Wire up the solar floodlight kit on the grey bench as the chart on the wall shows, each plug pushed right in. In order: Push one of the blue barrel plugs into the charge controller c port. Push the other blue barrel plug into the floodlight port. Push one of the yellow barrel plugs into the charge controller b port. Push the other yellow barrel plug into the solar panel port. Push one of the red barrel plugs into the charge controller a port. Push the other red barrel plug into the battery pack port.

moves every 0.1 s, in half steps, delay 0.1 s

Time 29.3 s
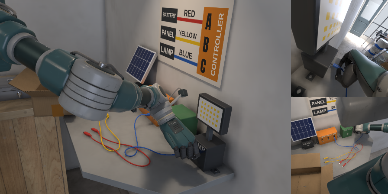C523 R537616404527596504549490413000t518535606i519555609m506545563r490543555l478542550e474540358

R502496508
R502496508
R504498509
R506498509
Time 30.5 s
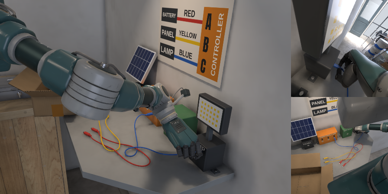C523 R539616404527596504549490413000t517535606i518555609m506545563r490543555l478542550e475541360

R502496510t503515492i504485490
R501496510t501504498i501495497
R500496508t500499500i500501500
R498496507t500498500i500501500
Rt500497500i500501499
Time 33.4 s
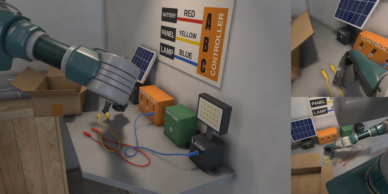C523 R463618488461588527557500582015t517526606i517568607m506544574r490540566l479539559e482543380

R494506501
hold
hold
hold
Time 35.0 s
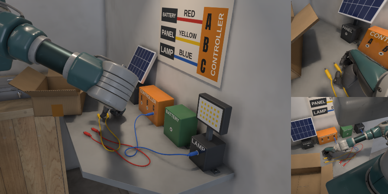C523 R460625491460588527557500582015t517526606i517568607m506544574r490540566l479539559e481550383

R496514501e493516498
R496508501t500503500i500498500e496508501
R498506500t500505500i500495500
R498506500
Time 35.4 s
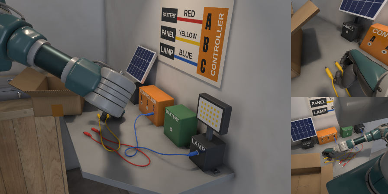C523 R460627491460587528557500582013t518527606i517566608m506544574r490540566l479539559e480552383

Ri501495500
Ri500495500
Rt499502501
Rt499503501i500496501
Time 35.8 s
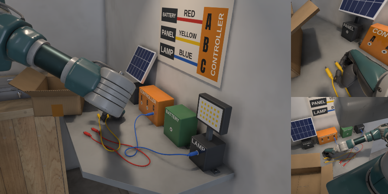C523 R460627491460587528557500582007t518530606i518561607m506544574r490540566l479539559e480552383

Rt499504500i500495500
Rt499504500i501495500
Rt500503498i501497498
R496502499t500510495i502490494m500500498r500500498l500500498
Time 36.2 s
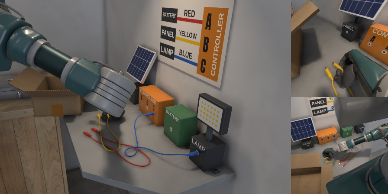C523 R460627491460587528557500582003t518533606i519557608m506544574r490540566l479539559e480552383

R498478499t501518490i503484489m500500497r500500497
R500450500500506500500m500500497l501500497
R513438503498526500500t502513494i502487492m500500497r500500497
R524446506496546501500t502508497i501491495m500500497r500500497l501501497
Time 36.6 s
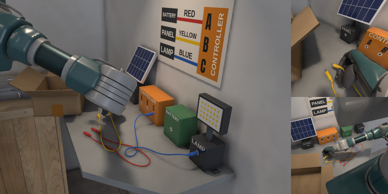C523 R462619491463588530563500577000t517535605i520556607m506544570r491540562l479539556e480550380

R533462506496556501500t502510496i501489494m500500497
R535478509496558501500t503512494i501487493m500500497r500500497l500500498
R534486510494558501500t503514492i503486491m500500497l500500498e492528527
R532488512494558501500t503516491i503484489m500500497r499501497l500500498e512500546
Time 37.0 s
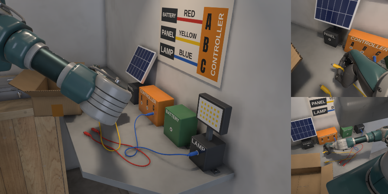C523 R470613493476589540590504544000t518535606i520556608m507544566r491540559l479540553e477557382

R534486512496560501500t503518489i503482487m500500497e521482559
R534484510496560501500t504519489m500501498l500501499e514492561
R531488507494558501500t504521488i504480486m500501498r500501499l500501499
R527492501494558501500
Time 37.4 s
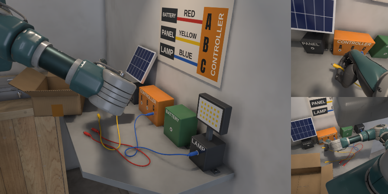C523 R479610495494590544600506502000t518536606i519556608m507545563r490541557l479541552e479556394

R521496493497560503500e495512551
R515502486497560505500r500501499l500501499e505488552
R512504482497560505500e513470552
R511506479497558505500e513466552
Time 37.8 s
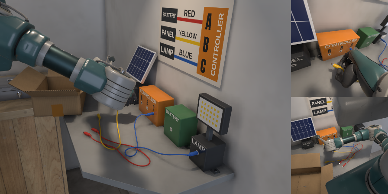C523 R484610492511591541591508459000t517536606i519556608m507545563r490542556l478542551e480555405

R511506479497558505500e512464548
R511504479500560506500e510462547
R511504479500558506500e508462546
R513506480497556505500e507462542
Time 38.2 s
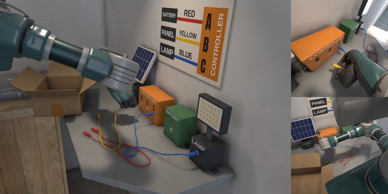C523 R487612487524591533564511424000t517536606i519556608m507545563r490542556l478542551e482547415

R519508485497552505500e504466540
R525512494499542504500e502472532
R528516503499526502500t504519489i504481486r499501500e498488523
R527518508t504517491i504483488e496500516
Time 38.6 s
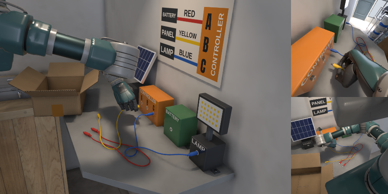C523 R493614484530592524538511408000t518536606i519556608m507545563r490543556l478542551e483542422

R515512509500502502500t503512494i502487492m500501499r500501499
R505502503t503509496i502490494
R498498500
Ri501489493
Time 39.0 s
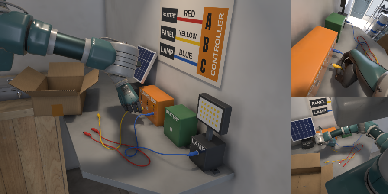C523 R496616485530593524537512408000t518535606i519556608m506546562r490543555l478542551e482542423

hold
hold
R500502502
R503504505
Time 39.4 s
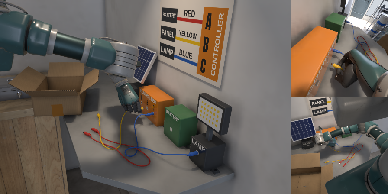C523 R496616485530593524537512408000t519535606i519556608m506546562r490543555l478542550e482542423

R503502505
R505500505
R505498505
R505498505
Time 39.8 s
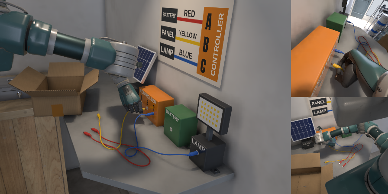C523 R498617486530593524537512408000t519535606i519556608m506546562r490543555l478542550e482542424

R503498503
R502498501
R502496501
R504496501
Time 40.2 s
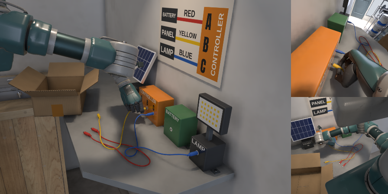C523 R498616487530593524537512408001t518535606i519556608m507546562r490543555l478542550e482542424

Rt503512494i503488492m500499501
Rt502511495i502489493
Rt503513494i503487492
Rt503515492i503485489
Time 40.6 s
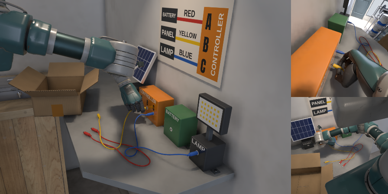C523 R499616487530593523537512408000t519535606i521556609m507545562r490543555l478542550e482542424

Rt503517490i502482486
Rt504519489
R500498500t504521487i505481485
R502496500
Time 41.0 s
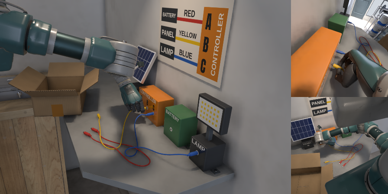C523 R499616487530593524537512408000t518535606i519555608m507545563r490543555l478542550e482542424

R504496499
hold
R506498499
hold
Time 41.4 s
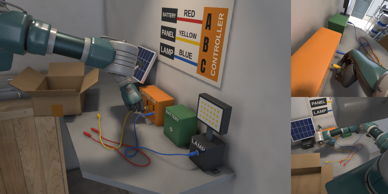C523 R499616487529593524537512408000t518535606i519555608m507545563r490543555l478542550e482542424

R504496501
hold
R506498500
R506498500
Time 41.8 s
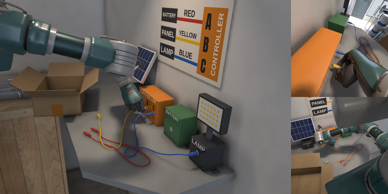C523 R499616487529593524537512408000t518535606i519555608m507545563r490543555l478542550e482541424

hold
R506498500
R507498502
R509496502
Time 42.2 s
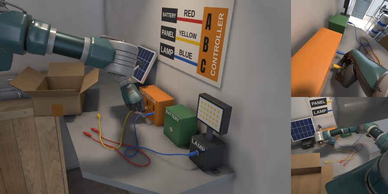C523 R500616487529593524537512408000t517535606i519555608m507545563r490543555l478542550e482541424

R509496502
R511498503
R514498505
R514498505
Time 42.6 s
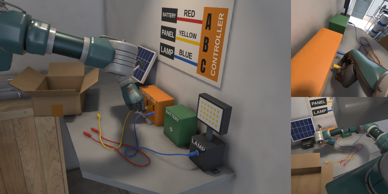C523 R500616487529593524537512408000t517536606i519556608m507545563r490543555l478542550e482541424

R516498504
R516498506
R514498505
hold
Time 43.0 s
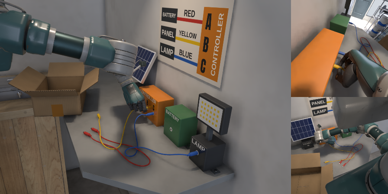C523 R501616488529593524537512408000t516536606i519556608m507545563r490543555l478542550e482541424

R516498506t504520487
hold
R500500500500500500500
hold
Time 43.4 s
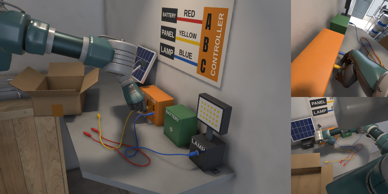C523 R501616488530592524537512408000t516536606i518556609m507545563r490543555l478542550e482541424

hold
hold
R502498501500502498500
hold
R502498500t502515491i503485490
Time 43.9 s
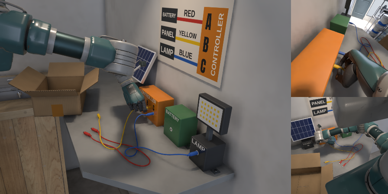C523 R501616488530592524537512408000t516536606i518556609m507545563r490543555l478542550e482541424

R500498498t501505498i501495498
Rt500499500i500501500
R498498499t500499500
Rt500498500i499502500
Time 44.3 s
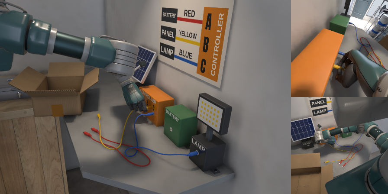C523 R501616487530592524537512408001t516534606i519557609m507545563r490543555l478542550e482541424

Rt500497501i499502500
R495492497t501493500i499508500m500499502r500499502l500499501
R486470493500498500500t501493500i499507499m500499506r500499504l500499503
R477454490500490498500t501497500m500500507r500498507l501498506
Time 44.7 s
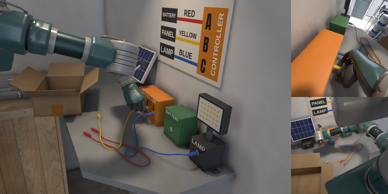C523 R501614487530592523537511408009t516529607i518562609m507544564r490543556l478541551e483540423

R466460490499470496500t501501500m500500506r500499505l500499504
R459476492501452496500m500500506
R459490494501446496500r500500502l500500502
R462500497501444496500t500497500i500503500
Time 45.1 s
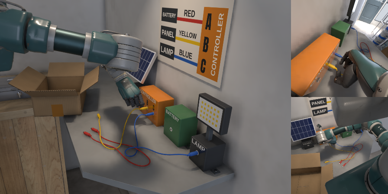C523 R494607485525592531559511420011t517528606i517565608m507544572r490541562l478540556e486534416

R463506501501442496500i500504500r500500502
R463506501501442496500r500500502l501500502
R463506499500444494500
R465504499500444494500t500499500r500499501
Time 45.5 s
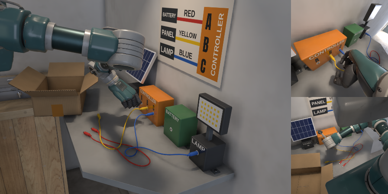C523 R486608485513591540587509452016t517526607i517569608m507544574r490541565l479540558e488531408

R463506499501444496500r500499501l500499501
R463506499501444496500
R465504501501444496500
R468504502501446498500
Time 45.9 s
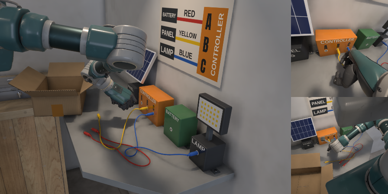C523 R478610485498590543600506493017t517525606i517569608m507544574r490540566l479539560e488528401

R475504500502462500500
R484502500502476500500
R486500502502482500500
R481500507502484501500e491540459
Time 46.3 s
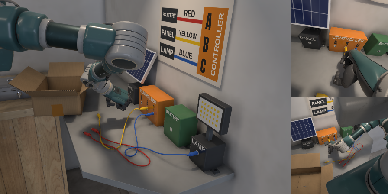C523 R473611485487590542598505519017t517525606i517569608m507544574r490540566l479539560e488527396

R485500506502484501500e471604419
R491502498500484500500e451634405
R494502491501480498500e446610417
R482506494503466497500e466548441
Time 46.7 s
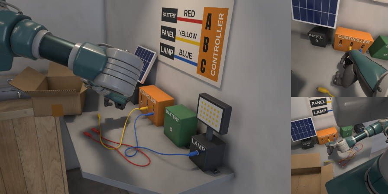C523 R470611485481590540595506532017t517525606i517569608m507544574r490540566l479539560e480549380

R471508501505450497500
R466506505506444499500
R464506503504444499500
R463506501504444499500
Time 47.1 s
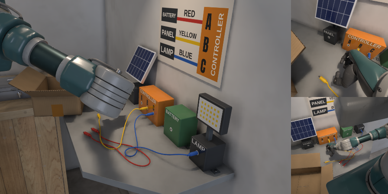C523 R464612485469589534577503563017t517525606i517569608m507544574r490540566l479539560e480546375

R464508503504446501500
R464514505504452501500
R469522506502462500500
R477530506502478500500
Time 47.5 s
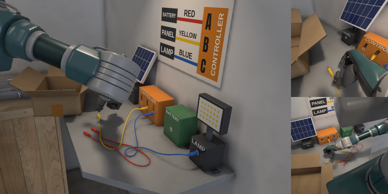C523 R456615485458588523548500588017t517525606i517569608m507544574r490540566l479539560e484539381

R485530504500492500500
R488518501500498500500
R494504501
hold
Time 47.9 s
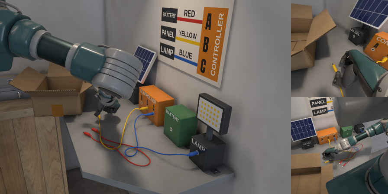C523 R454620486457588521542500591017t517525606i517569608m507544574r490540566l479539560e484541383

hold
R493508504
R489516507
R488520509
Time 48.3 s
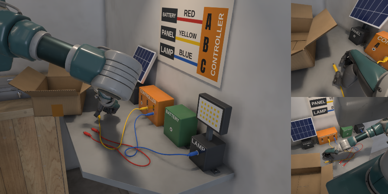C523 R453621487457588521542500591017t517525606i517569608m507544574r490540566l479539560e483543383

R488522509500498500500
R489522507
R492520502
R494516501
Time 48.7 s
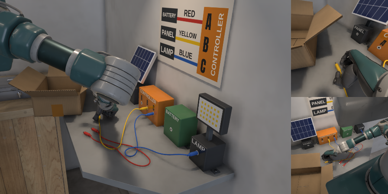C523 R451626488456588520541500591017t517525606i517569608m507544574r490540566l479539560e482546385

R496512501
R496506501
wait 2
R496506501t500505500i500495500
hold
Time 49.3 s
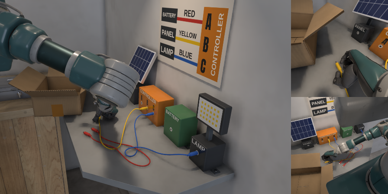C523 R451627488456588520541500591016t518525606i517569608m507544574r490540566l479539560e482547386

Ri500495500
R498504500i500495500e496508493
R498502499
Rt499502501i501495501
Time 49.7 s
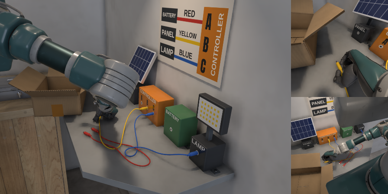C523 R451627488456588520541500591009t519530606i518563607m507544574r490540566l479539560e482548385

Rt499503500i501495500
Rt499503500i500495500
Rt499499500i500499500
R498498500t500506497i501493496m500500499r500500499l500501499
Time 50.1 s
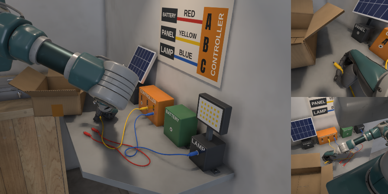C523 R451627488456588520541500591004t518532606i518558608m507544574r490540566l479539560e482548385

R498476500498502500500t501514493i503487491m500500497r500500497l501500497
R500448500499508502500t502517491i504485490l501500497
R511442503498526507500t501510495i502490494m500500497r500500497l501501497
R522454505497544511500t501508497i501492496m500500497r500500497l501501497
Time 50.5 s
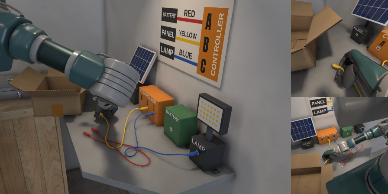C523 R452620488456587522546501589000t518535605i519556607m507544571r490540563l479539557e482546382

R527472508498552515500i502491496m500500497r500500497
R529486509496556517500t502511495i503489494m500500497r500500497l500500498
R529494509496556517500t502513493i503487492m500500497r500500497l500500498
R529494509496556516500t502515491i503485490m500500497l500500498
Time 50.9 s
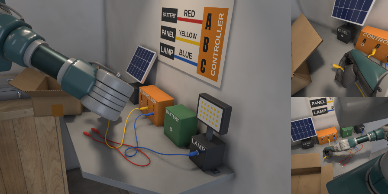C523 R458615490458583536576511564000t518535605i519556608m507544567r491540560l479540554e477555378

R527494509496556516500t503517490i504483488m500500497r499501498l500501498
R527494509496558516500t503519489i504482487e491526521
R527494509496558516500m500501498e497520528
R527494509496556516500t503520488i504480486r500501499l500501499e500514533
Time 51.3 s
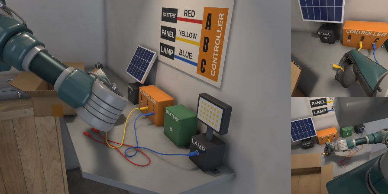C523 R465613493466580550594523526000t518535605i519556608m507544564r490541557l479541552e475561382

R526494512496556516500e499514537
R526494512496556516500t503519489i504481487r500501499
R524494512496556517500i504481486r500502499
R523494517496556517500t503520487i504480485
